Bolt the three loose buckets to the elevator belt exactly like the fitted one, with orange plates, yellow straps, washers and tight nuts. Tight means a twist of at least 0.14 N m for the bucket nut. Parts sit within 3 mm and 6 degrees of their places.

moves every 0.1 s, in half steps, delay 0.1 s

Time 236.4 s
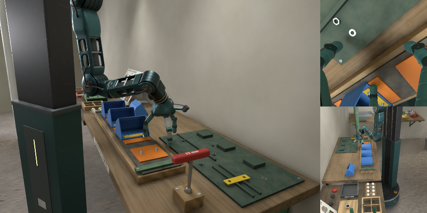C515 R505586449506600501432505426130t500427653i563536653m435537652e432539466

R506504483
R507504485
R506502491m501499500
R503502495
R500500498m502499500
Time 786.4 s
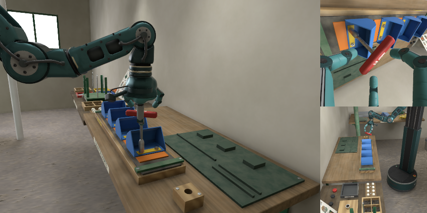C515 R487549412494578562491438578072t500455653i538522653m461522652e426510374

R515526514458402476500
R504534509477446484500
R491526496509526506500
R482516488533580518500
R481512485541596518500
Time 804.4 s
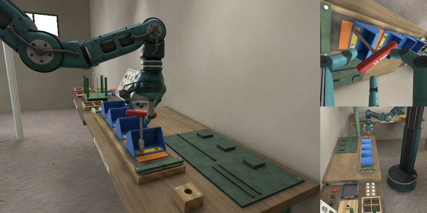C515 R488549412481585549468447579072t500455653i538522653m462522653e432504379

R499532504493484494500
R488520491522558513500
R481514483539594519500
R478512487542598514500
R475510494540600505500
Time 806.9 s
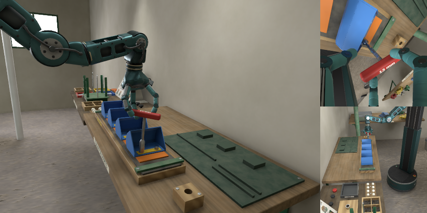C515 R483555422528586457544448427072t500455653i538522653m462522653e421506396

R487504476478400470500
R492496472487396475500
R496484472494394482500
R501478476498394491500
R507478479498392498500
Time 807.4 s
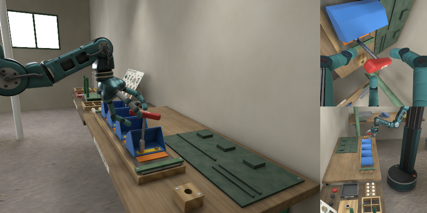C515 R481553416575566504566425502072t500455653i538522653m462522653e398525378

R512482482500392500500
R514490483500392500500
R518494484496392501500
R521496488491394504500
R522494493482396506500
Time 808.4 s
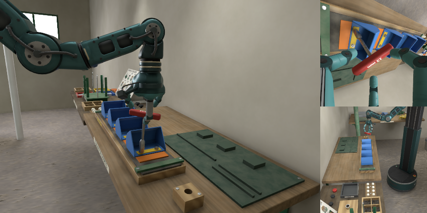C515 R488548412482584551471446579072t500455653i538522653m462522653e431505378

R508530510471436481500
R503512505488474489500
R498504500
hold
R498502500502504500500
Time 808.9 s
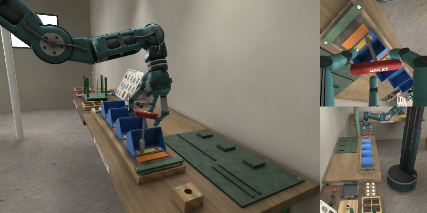C515 R490553413476595522431467564072t500455653i538522653m462522653e431502386

R495504497514532509500
R488508489528570521500
R483510486538592523500
R478510489542598516500
R475510494541600507500
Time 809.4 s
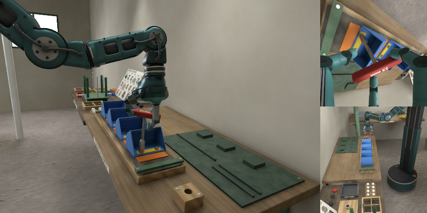C515 R487555412485583553476445580072t500455653i538522653m462522653e427509376

R473508500537600500500
R475506509528602496500
R478504514517606496500
R482502516509606496500
R486502517502604498500
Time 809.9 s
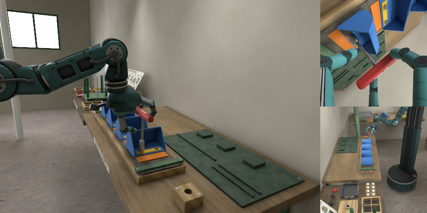C515 R483556414541567562537426556072t500455653i538522653m461522653e405523370

R490500518500602500500
R494500519500602500500
R499500522501604504500
R503498523502606509500
R507496524505606515500
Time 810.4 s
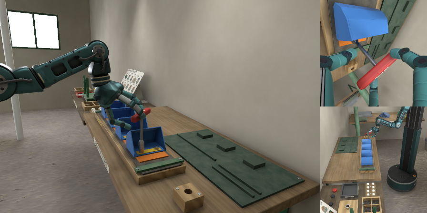C515 R481556417575567502567425501072t500455653i538522653m461522653e399524380

R509494523511604525500
R512490517522602530500
R518488512530600529500
R519488506537598525500
R520488503543596520500
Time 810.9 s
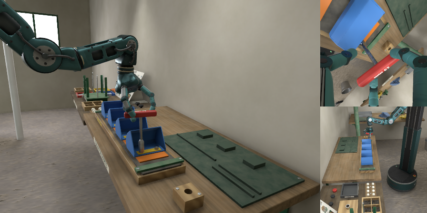C515 R483555422527586456543448426072t500455653i538522653m461522653e424503396

R508494500523546507500
R490504498487468495500
R476512497465418484500
R475512494462404477500
R478508487467400472500
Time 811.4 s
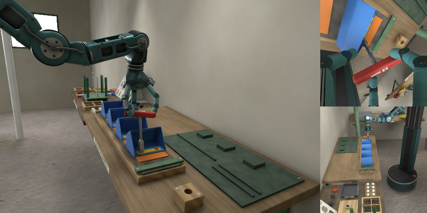C515 R483555422525587457542450424072t500455653i538522653m461522653e422505396

R486506478476398470500
R492498473485398474500
R496486472494396482500
R502478474498394489500
R505476479499392494500
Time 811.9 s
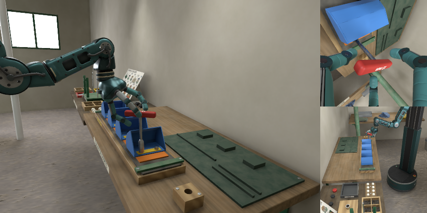C515 R481554417573568493567426493072t500455653i538522653m462522653e401523382

R508480481498392498500
R514488483498392500500
R520492484498392502500
R522496486493392505500
R523496491484394507500
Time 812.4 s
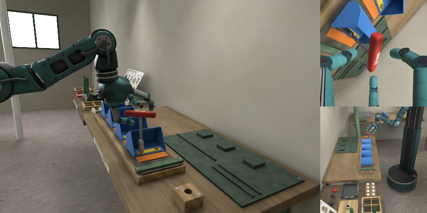C515 R483550413546566559541425552072t500455653i538522653m462522653e405523371

R521494497472396504500
R522490501463398500500
R521490507459400493500
R516504512458404484500
R513528515458404476500
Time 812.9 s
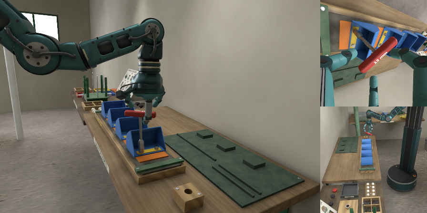C515 R488548412483583553474445579072t500455653i538522653m462522653e431505378

R508532512470428479500
R503518505486468489500
hold
hold
R498500498504508501500
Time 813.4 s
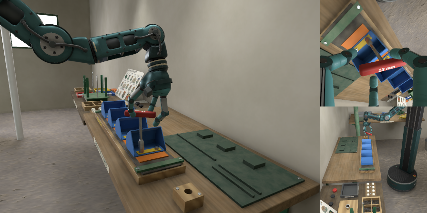C515 R490554413475594522431467564072t500455653i538522653m462522653e431501386

R491506494518544512500
R484510488534582522500
R480512487542600522500
R476510490544604514500
R474508496540606503500
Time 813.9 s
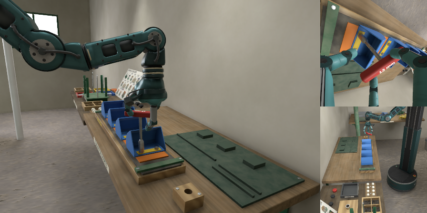C515 R487555412489581557483442580072t500455653i538522653m462522653e425511374

R472508504533608497500
R475506513524608495500
R478502515513608495500
R483500519505608497500
R490500518500606500500
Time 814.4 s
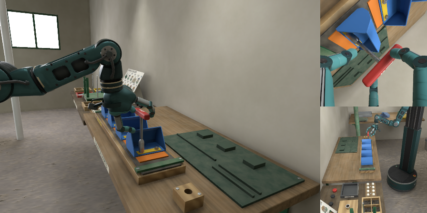C515 R482556414549566557543425550072t500455653i538522653m462522653e402525370

R496500519500606500500
R497500522502606500500
R501498525503606507500
R505496524504608517500
R509494523511610525500
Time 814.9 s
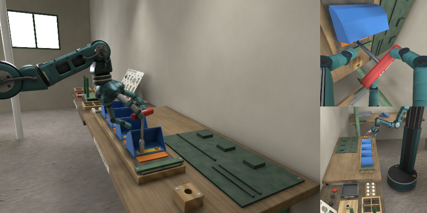C515 R481556419571568484566427484072t500455653i538522653m462522653e405519388

R514492520520610531500
R519488515532608532500
R521486509541604528500
R520488501547604519500
R521488497551604510500
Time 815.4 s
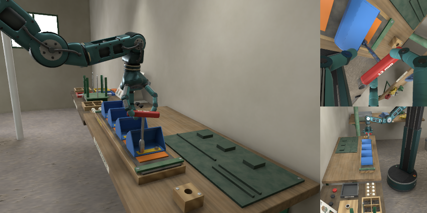C515 R484554423520588457536453420073t500455653i538522653m461523653e424503396

hold
R492504498490478500500
R479512501463422493500m504498499
R475512501454404487500
R477510493457402480500m501500500
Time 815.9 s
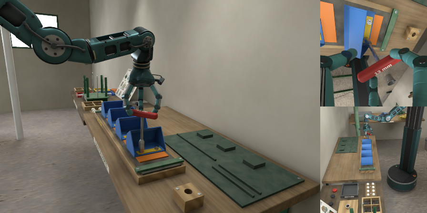C515 R484554422516590460530457415072t500455653i538522653m462522652e424504396

R479508485465402474500
R484502480474400471500
R487490476482396471500
R493482476491396477500
R499480475497394487500
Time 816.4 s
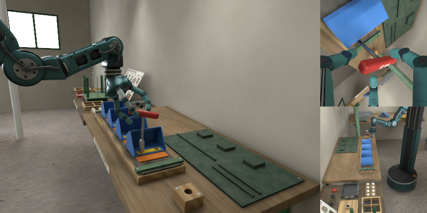C515 R481554419566571475566429474072t500455653i538522653m462522652e406519388

R505482477499394494500
R509486477498394498500
R513492480498394500500
R516498483500392500500
R520498486495392503500
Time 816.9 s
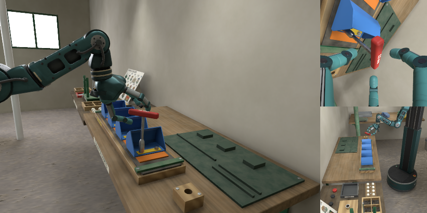C515 R482550414556566550550425544072t500455653i538522653m462522652e404524371

R521496490487392505500
R522494495478394505500
R523492499467396503500
R519490504456402496500
R514486511448408486500
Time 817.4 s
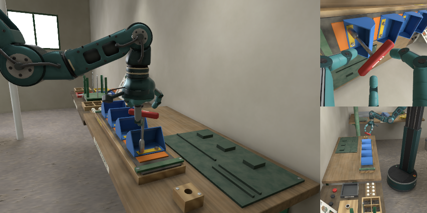C515 R486549412497577564496436577072t500455653i538522653m462522652e425511374

R498486518436426473500t500506500i496497500m504498500
R478486524423456458500
R470486524434480456500i496497500m504498500
R480490514465492476500t500507498i491495498m509495498
R493498503489498493500t500501500i499499500m501499500
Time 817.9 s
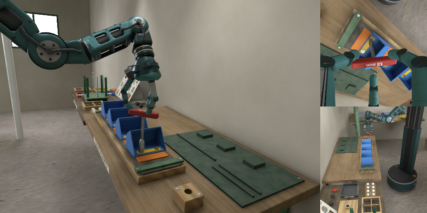C515 R485546415497600504442495581063t500461653i535520653m465520652e423506393

hold
hold
Rt500499500
hold
R495500503
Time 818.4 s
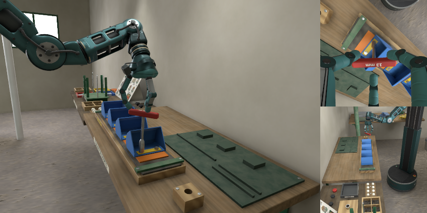C515 R485546415500600500441500581060t500462653i533519653m467519652e422506394

hold
R500500500
hold
hold
R505506507500496500500
